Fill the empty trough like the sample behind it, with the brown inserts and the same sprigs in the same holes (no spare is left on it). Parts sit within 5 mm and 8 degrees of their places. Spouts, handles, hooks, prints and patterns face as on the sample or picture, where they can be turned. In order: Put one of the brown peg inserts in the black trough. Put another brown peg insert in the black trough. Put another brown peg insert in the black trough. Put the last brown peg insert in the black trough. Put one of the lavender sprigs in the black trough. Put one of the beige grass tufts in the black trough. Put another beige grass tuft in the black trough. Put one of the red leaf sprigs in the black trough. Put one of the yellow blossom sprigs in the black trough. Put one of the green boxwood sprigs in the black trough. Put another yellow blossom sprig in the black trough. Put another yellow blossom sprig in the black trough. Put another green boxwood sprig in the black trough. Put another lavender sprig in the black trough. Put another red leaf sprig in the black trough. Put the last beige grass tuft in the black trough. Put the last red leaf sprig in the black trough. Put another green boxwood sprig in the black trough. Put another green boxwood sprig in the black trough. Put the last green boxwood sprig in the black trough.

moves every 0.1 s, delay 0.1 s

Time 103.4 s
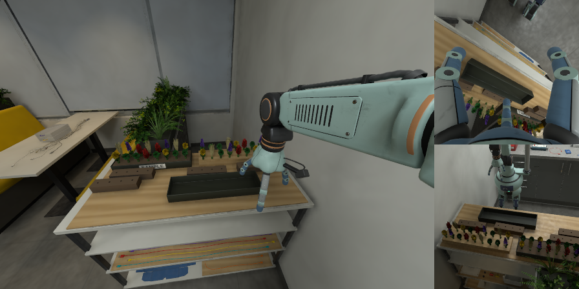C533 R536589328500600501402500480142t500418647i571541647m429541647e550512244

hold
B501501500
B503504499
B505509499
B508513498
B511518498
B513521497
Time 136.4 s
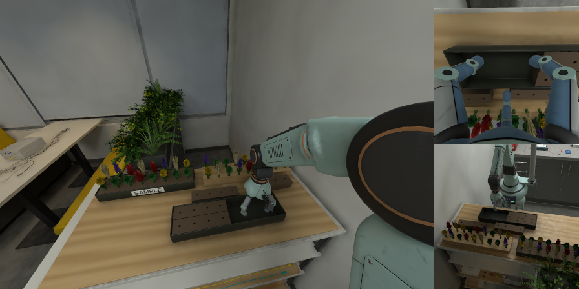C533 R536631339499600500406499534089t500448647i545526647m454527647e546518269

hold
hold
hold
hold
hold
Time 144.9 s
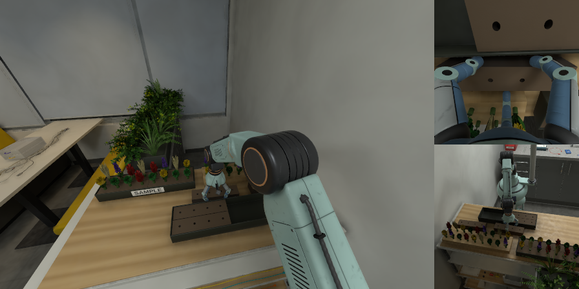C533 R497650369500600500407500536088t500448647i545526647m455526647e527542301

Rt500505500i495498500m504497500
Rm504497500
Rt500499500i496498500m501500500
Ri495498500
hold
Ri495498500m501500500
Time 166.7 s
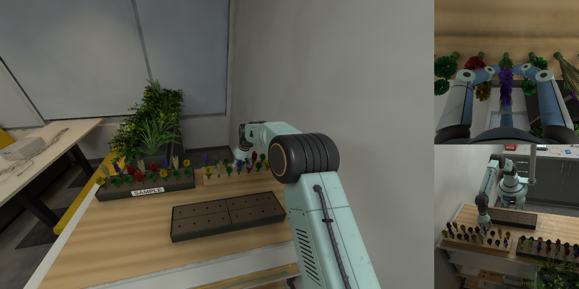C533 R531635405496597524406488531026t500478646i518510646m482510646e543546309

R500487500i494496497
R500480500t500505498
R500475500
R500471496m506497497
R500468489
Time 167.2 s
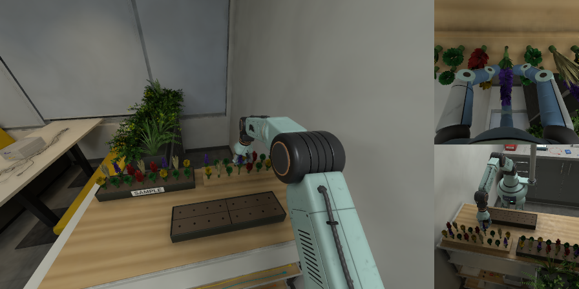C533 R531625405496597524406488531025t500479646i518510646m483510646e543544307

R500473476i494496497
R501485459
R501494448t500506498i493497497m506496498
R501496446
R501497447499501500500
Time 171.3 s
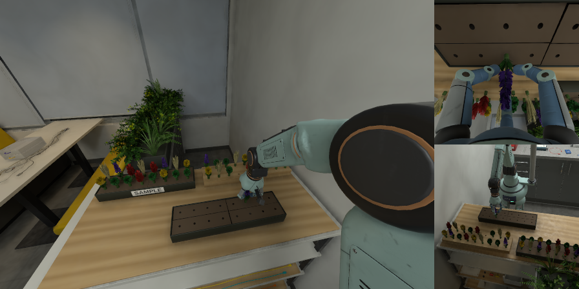C533 R533633356496597523406488532028t500477646i519511645m481511646e546519273

Rm498501500
Rt500499500i502501500m497501500
Rt500498501i502501501m497501501
Ri502501501
hold
Rt500499500
R500499500m499500500
R500491500
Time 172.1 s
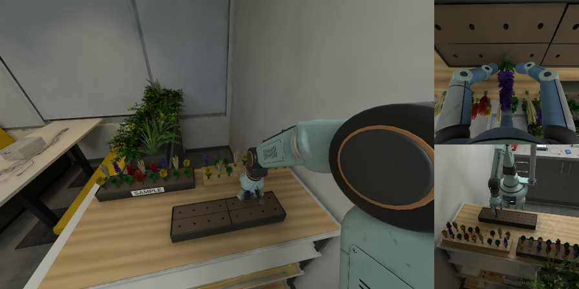C533 R533633356496597523406488532037t500474647i523513646m477513647e546519273

R500481500
R500468499
R502459501t500496500i504502500m497502500
R510464511
R520474522501500500500i503502500
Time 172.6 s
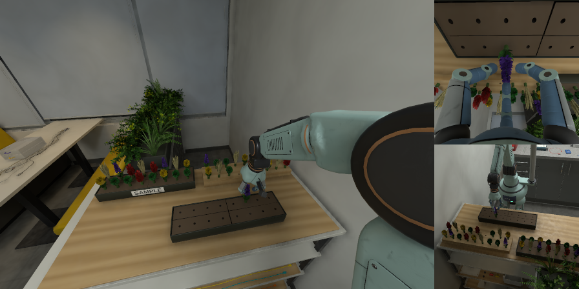C533 R533620356496597523406488532039t500472646i524513646m476514647e547517267

R528486531
R533494535501500500500
R535499537502500500500
R536499537
R536499537502500500500
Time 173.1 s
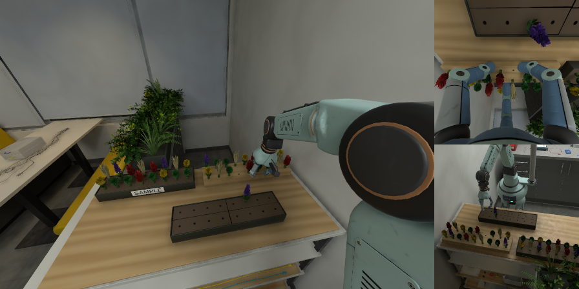C533 R548613373495597524406487532045t500469646i526515646m474515647e550520276

R535499537502500500500
R535499537502500500500
R535499537502500500500
R535499537502500500500
R535499537502499500500
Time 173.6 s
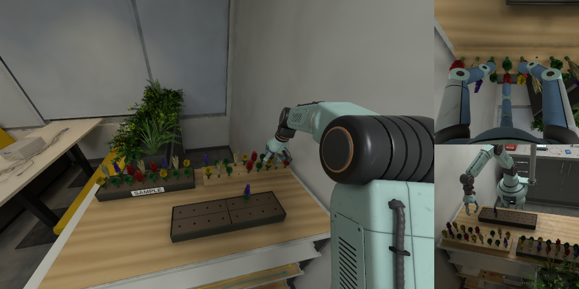C533 R567612393495596527406486531045t500469646i526515646m474515647e557531293

R535499536502499500500
R534500536503500500500
R530501532
R525503527
R516507517
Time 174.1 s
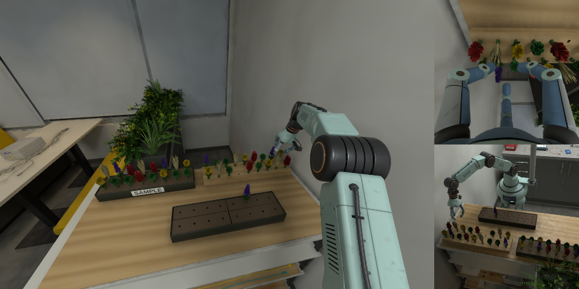C533 R586612412494595529406485530045t500469646i526515646m474515647e568549310

R506510507
R501506502
R500502500501500500500
R500500500
hold
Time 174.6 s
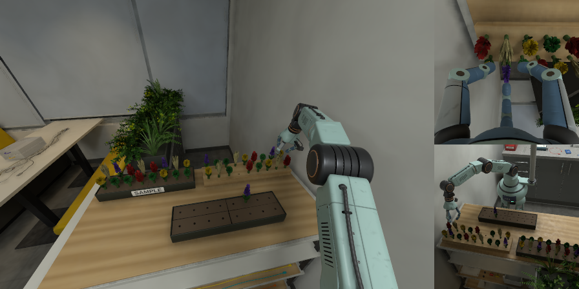C533 R590615417494595530406485530045t500469646i526515646m474515647e571557314

hold
hold
R500507500
R500514500
R500520500
R500521500t500505500i496498500m504498500
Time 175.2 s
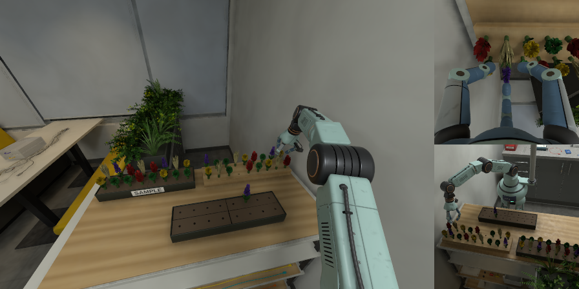C533 R590618417494595530406485530045t500469646i526515646m474515647e571557314

R500518500
R500512500t500501499i498499499m503499499
R500506500t500504499i493496498m507496498
Rt500502499i498499499m502498499
Rt500505499i495497498m505497498
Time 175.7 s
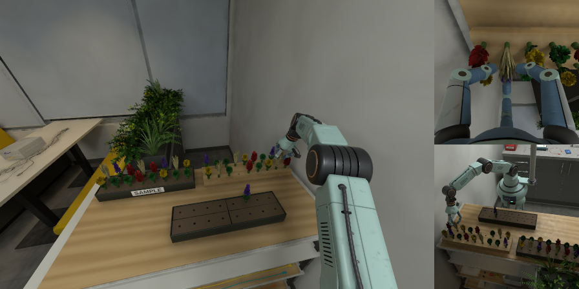C533 R590626417494595530406485530036t500473646i522513646m478513646e571557315

Rt500505499i495497498m506497498
hold
Rt500505499i495497499m505497498
hold
Rm505496498
Ri495497498
hold
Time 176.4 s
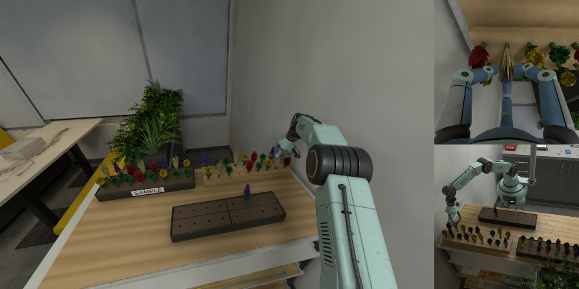C533 R590626417494595530406485530029t500476646i519511645m481511645e571557315

R500499500
R500493500
R500485500
R500478500
R499475500
R500479500
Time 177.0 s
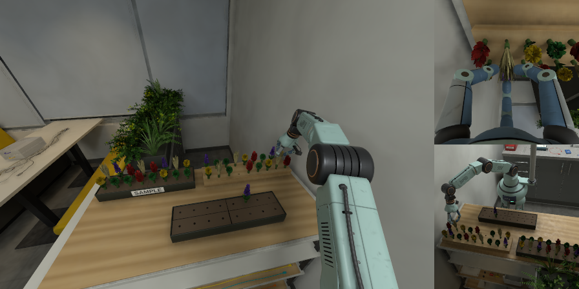C533 R590620417494595530406485530029t500476646i519511645m481511645e571557314

R500486500
R500493500
hold
hold
hold
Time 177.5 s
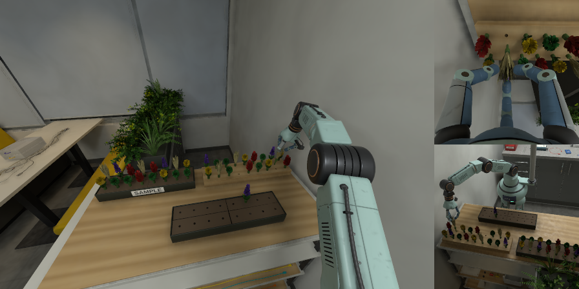C533 R590613417494595530406485530028t500477646i519511645m482511645e571556314

R500490500
R499479498
R495467493
R489460487499500500500m503497498
R480465476498500499500
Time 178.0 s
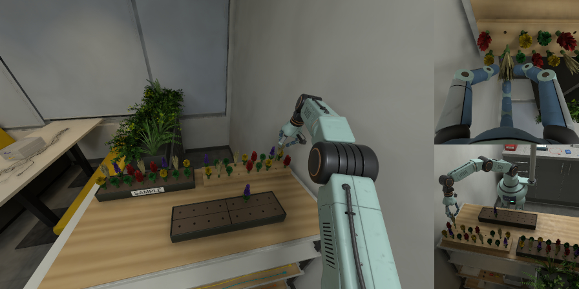C533 R588603415494595530406485530028t500477646i519511645m482511645e570555313

R472477466497500499500
R468490459496500499500
R467502458496501499500
R468509459496501499500
R467511458496500499500
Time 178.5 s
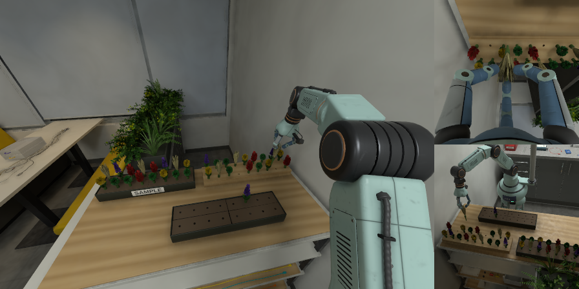C533 R573596395496597525406488531028t500477646i519511645m482511645e560533296

R467512458496500499500
R467512458496500499500
R468511459495500499500
R469511460495500499500
R472513465496500500500
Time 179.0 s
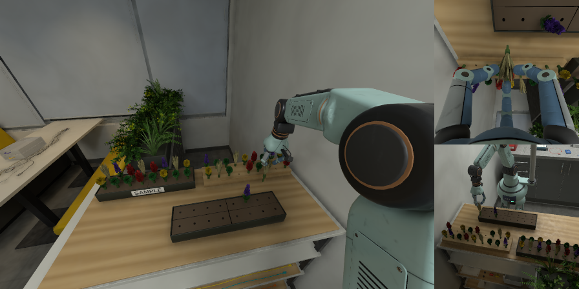C533 R555602372499598519406493532028t500477646i519511645m482511645e552521277

R477515472497500500500
R487516484
R496514495
R500508500t500505498m503498500
hold
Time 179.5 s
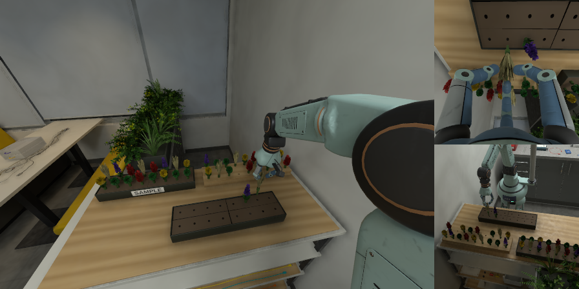C533 R547610362499599516406494532028t500477646i519511645m482511645e549518270

hold
R500500500
hold
Rm504497498
hold
hold
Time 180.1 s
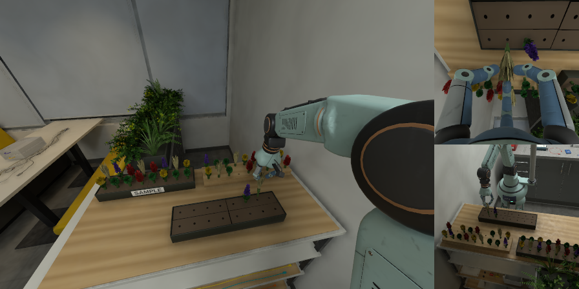C533 R547610362499599515406494532028t500477646i519511645m482511646e549518270

R501501494501500500500
R502503489503500501500
R502505492
R501507498
R500509502500500500500
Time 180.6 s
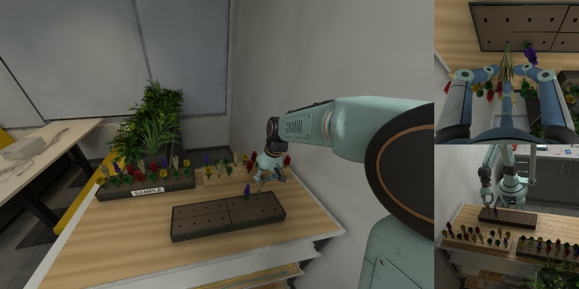C533 R548611359498598518406492532028t500477646i519511645m482511646e549517267

R499509503
R499508501
R500507500
R500505500
hold
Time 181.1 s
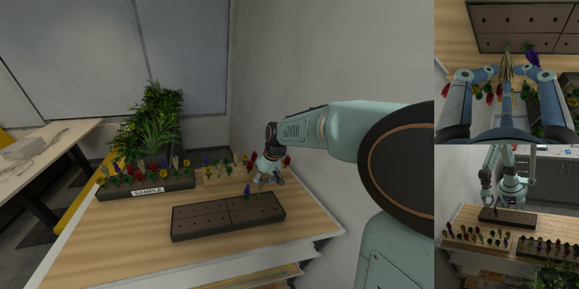C533 R548615360498598518406492532028t500477646i518511645m482511646e549517269

hold
hold
R500503500t500508497i493494497m508494496
R500505500t500511496i489492495m511492494
R500506500m512492494
R500507500
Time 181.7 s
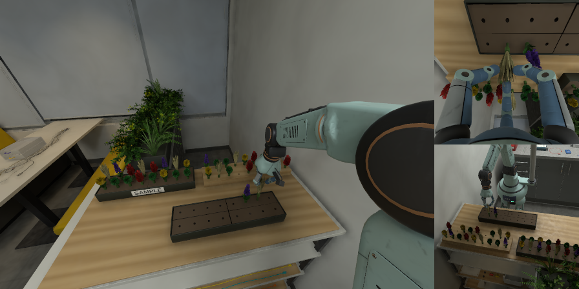C533 R548616360498598518406492532027t500478645i518511645m482511645e549518269

R500509500
R500511500t500510495
R500512500
R500512500
R500511500
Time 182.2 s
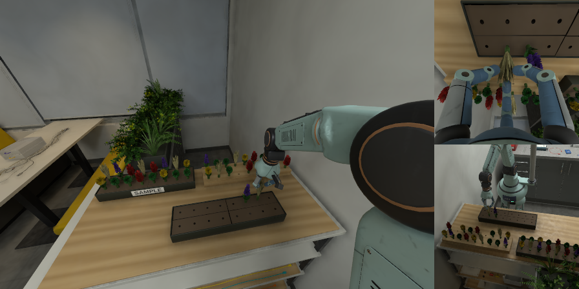C533 R548621359498598518406492532026t500478645i517511645m482511645e549518271

R500510500
hold
Rt500508497i493494496m509494495
Rt500502499i498498499m503498499
R500503501t500499500i501501500m499500500
